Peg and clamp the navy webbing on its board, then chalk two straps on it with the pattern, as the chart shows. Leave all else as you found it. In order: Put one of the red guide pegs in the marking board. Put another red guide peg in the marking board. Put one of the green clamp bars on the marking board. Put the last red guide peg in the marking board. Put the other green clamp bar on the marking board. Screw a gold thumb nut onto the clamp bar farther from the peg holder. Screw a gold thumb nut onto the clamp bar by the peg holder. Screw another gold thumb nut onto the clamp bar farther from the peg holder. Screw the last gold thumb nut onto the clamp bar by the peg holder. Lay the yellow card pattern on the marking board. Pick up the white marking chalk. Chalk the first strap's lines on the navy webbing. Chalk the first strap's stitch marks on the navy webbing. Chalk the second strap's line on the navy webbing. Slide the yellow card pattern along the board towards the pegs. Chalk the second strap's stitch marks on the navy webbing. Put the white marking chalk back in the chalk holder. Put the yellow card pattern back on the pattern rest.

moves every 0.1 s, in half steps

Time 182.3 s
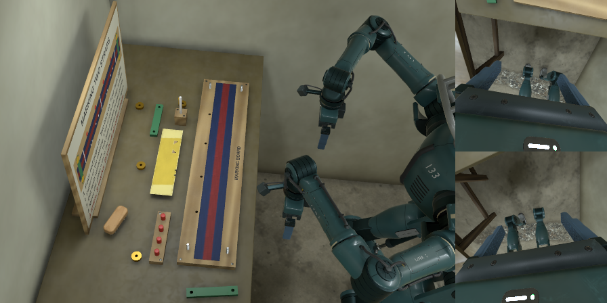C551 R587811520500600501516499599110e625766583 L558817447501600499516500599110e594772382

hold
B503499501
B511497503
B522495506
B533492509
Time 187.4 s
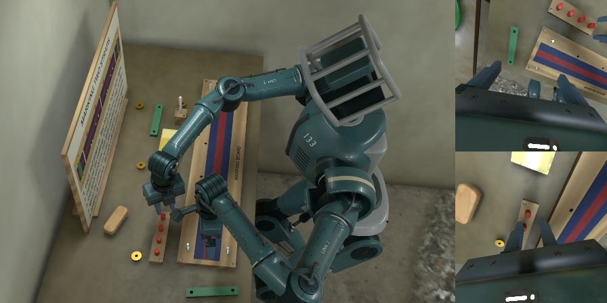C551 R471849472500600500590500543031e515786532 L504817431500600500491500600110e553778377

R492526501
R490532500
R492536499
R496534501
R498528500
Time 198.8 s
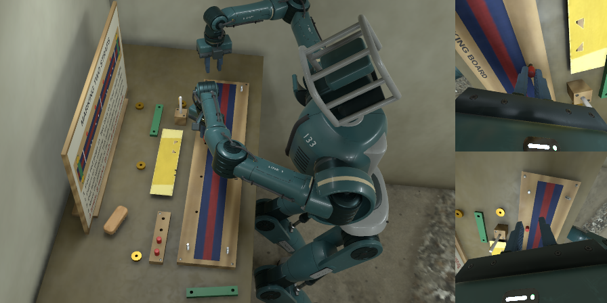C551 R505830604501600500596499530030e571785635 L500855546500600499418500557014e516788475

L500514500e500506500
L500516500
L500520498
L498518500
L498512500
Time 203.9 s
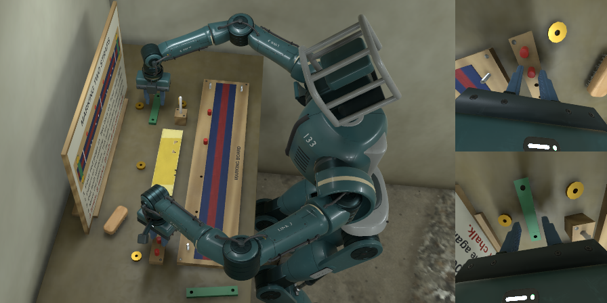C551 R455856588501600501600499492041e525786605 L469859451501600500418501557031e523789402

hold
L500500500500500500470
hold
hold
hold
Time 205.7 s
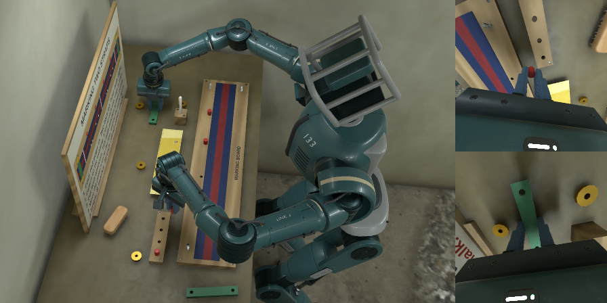C551 R455865589501600501600499492025e524790604 L479848473501600499418501557014e519782410

R500500500 L548502600e473492561
L548502600
L548500600
L547502598
L545504596
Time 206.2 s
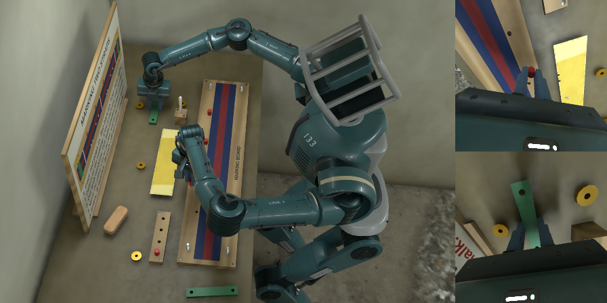C551 R455865589501600501600499492025e524790604 L490848496501600499418501557014e513781426

L539514585
L531524568e491504560
L521526543e494506543
L510522523500500500500
L503514508
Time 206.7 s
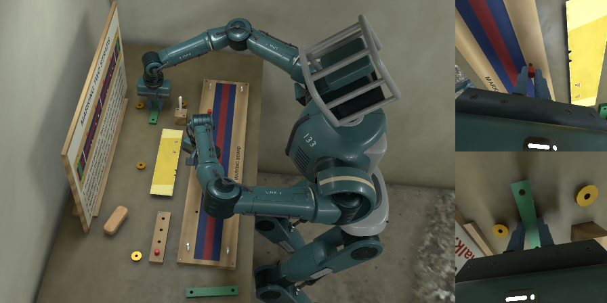C551 R455865589501600501600499492025e524790604 L497853511501600499418501557014e511783440

hold
hold
hold
R500488500 L500502498
R500474500 L500506498
R498466500 L502512498
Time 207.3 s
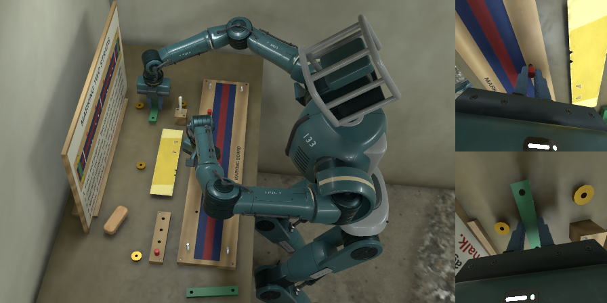C551 R454862589501600501600499492025e525789605 L497855511501600499418501557014e511784440

R500468498 L502516498
R500480500 L500518500
L500518500
L500516500
L500512500
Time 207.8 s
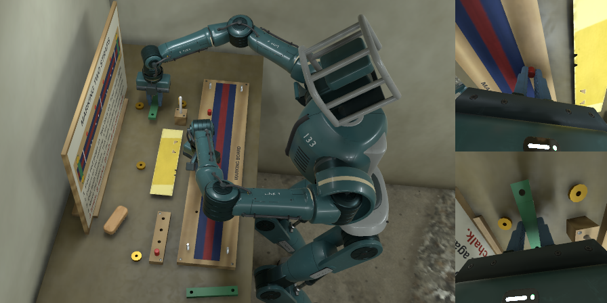C551 R454859589501600501600499492025e525787605 L498859511501600499418501557014e510786440

hold
L500502500
hold
hold
L500502500500500500517
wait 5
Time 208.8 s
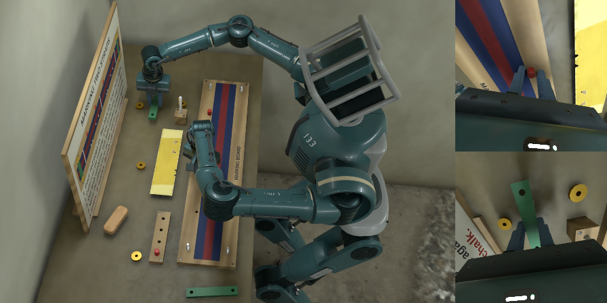C551 R454859589501600501600499492025e525787605 L498860511501600499418501557029e510787440

hold
hold
L500494500
L500486500
L497476490
L490470477
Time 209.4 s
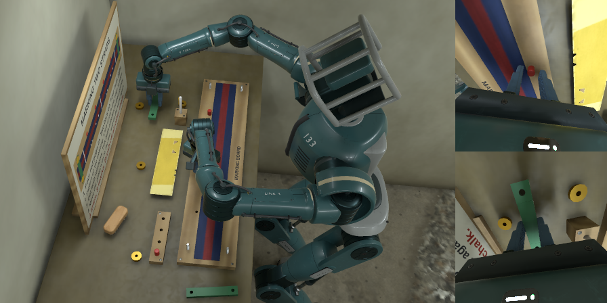C551 R454859589501600501600499492025e525787605 L497857510501600499418501557031e511786439

L481470456
L472476433
L465484416e514490431
L461490405e519492424
L461492403e521496428
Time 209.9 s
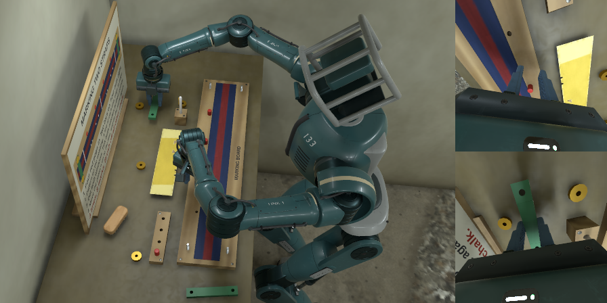C551 R454859589501600501600499492025e525787605 L490852493501600499418501557031e514783424

L459492401e526496429
L459492403e527500435
L459492403e527500441
L459492403e528500445
L459492403e527502451
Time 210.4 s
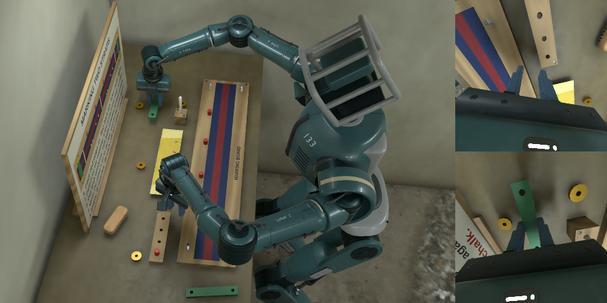C551 R454859589501600501600499492025e525787605 L480849468501600500418501557031e521782407

L461494405e526502458
L461494403e525504462
L462496411e522506468
L469502426e513508480
L478510447e510506486
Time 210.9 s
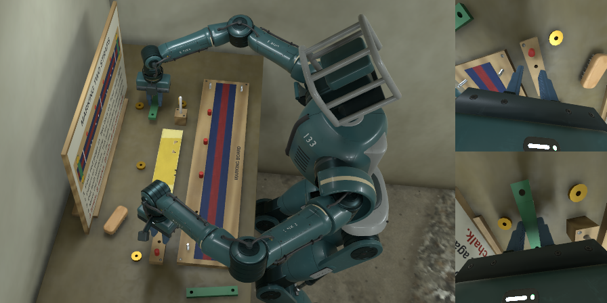C551 R454859589501600501600499492025e525787605 L470849445501600500418501557031e526784398

L487512470
L496510486
hold
hold
hold
hold
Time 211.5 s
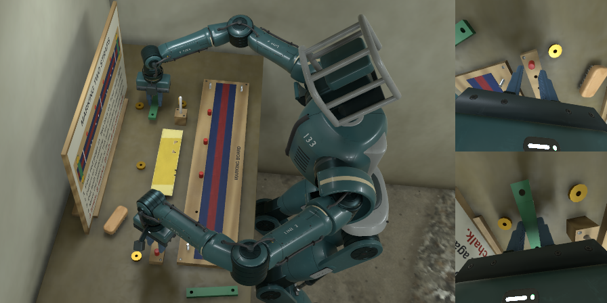C551 R454859589501600501600499492025e525787605 L468851441501600500418501557031e527785397

L500508500
L498518500
L500532500
L500538502
L500534500
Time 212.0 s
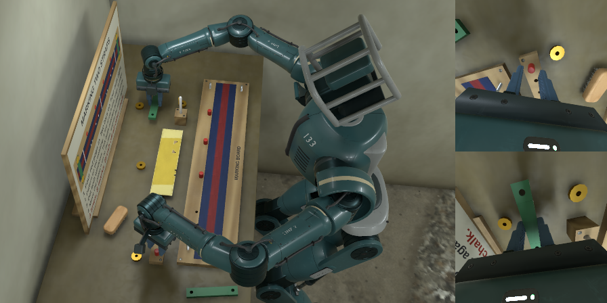C551 R454859589501600501600499492025e525787605 L468856441501600500418501557031e527787397

L498522500
L500512500
hold
hold
L500500500500500500470
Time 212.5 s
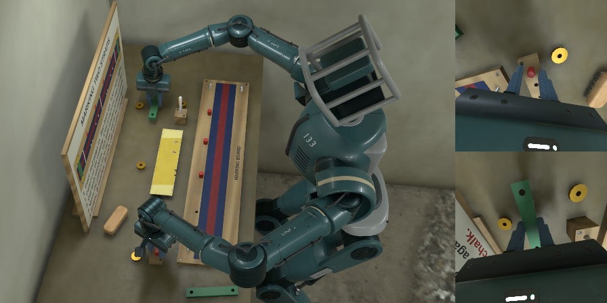C551 R454859589501600501600499492025e525787605 L468859441501600500418501557031e526789398

hold
hold
hold
hold
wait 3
L500488500
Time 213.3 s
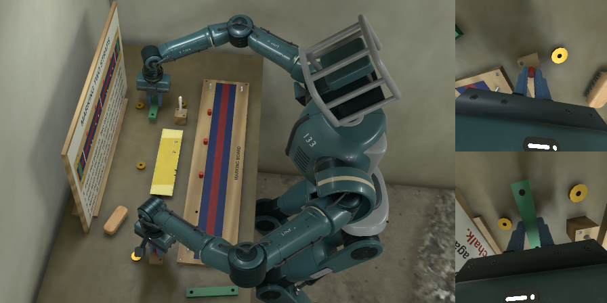C551 R454859589501600501600499492025e525787605 L468859441501600500418501557014e526789398

L502476502
L510460513
L520452527
L534456549e501472504
L549468567e496472511
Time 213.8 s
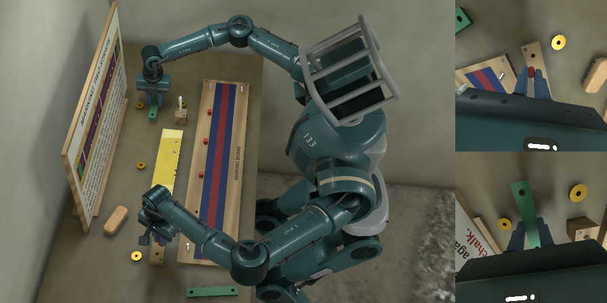C551 R454859589501600501600499492025e525787605 L472850447501600500418501557014e527784397

L559486580
L564496585
L564500591
L564504589
L556514576
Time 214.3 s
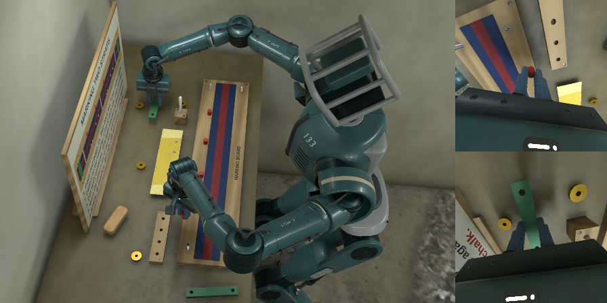C551 R454859589501600501600499492025e525787605 L488848468501600499418501557014e523781404

L548524562e479502536
L530526540
L515524522
L505514507
L502506502
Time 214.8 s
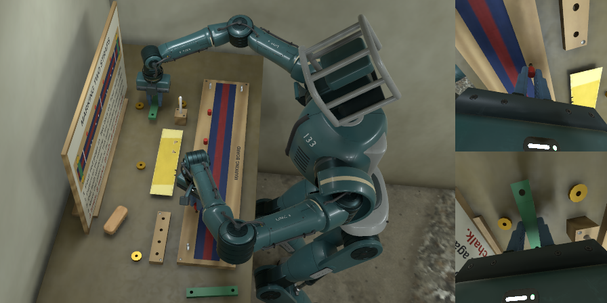C551 R454859589501600501600499492025e525787605 L495854478501600499418501557014e519783409

hold
hold
L500504498
L500508498
L500512498
L500514500
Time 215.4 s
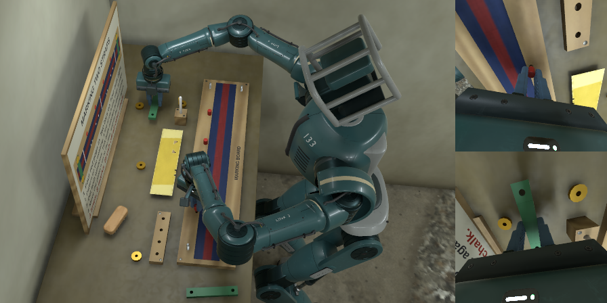C551 R454859589501600501600499492025e525787605 L495855477501600499418501557014e519784409

L500518500
L500518500
L500516500
L500512500
hold
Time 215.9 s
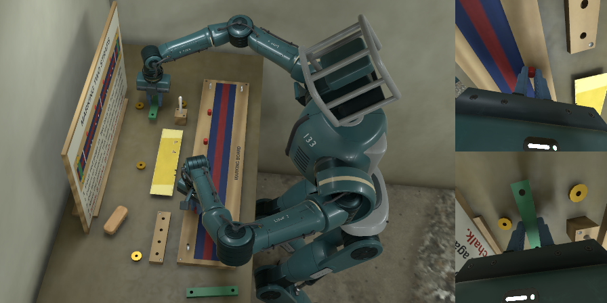C551 R454859589501600501600499492025e525787605 L495859478501600499418501557014e519786409

hold
hold
R505490505500492500500 L500502500500500500517
R510478513500482500500
R521466529500468500500
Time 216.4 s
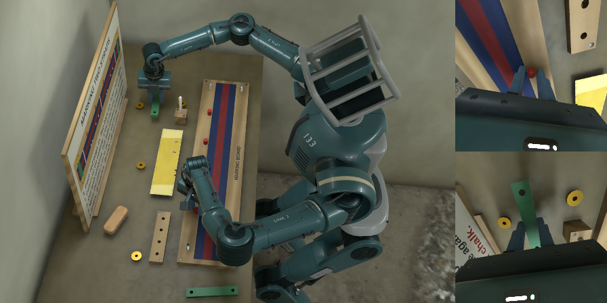C551 R455857590501600501600499498025e526786607 L495860478501600499418501557024e519786409

R535462543500456500500
R551470557500446500500 L500500500
R564484559500440498500 L500498500
R577492553500438498500e574492562 L500490500
R585496542500438500500 L500480498500502498503
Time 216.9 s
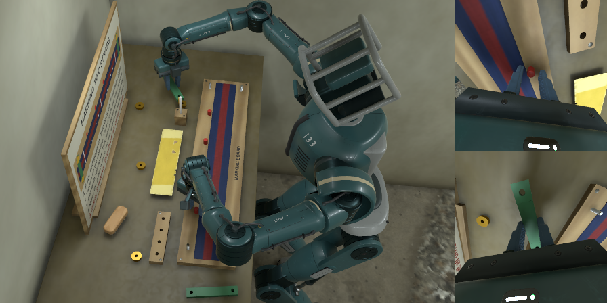C551 R469851603501600501590499544025e540783620 L495859478501600499418501557031e519786409

R596498530500438500500 L502468486502506498500
R599498523500438498500 L503462469503514495500
R602496519500438498500 L507468442507524491500
R604496517500438498500 L512480419508532487503
R602498517500440500500 L514490405510536486500e554504429
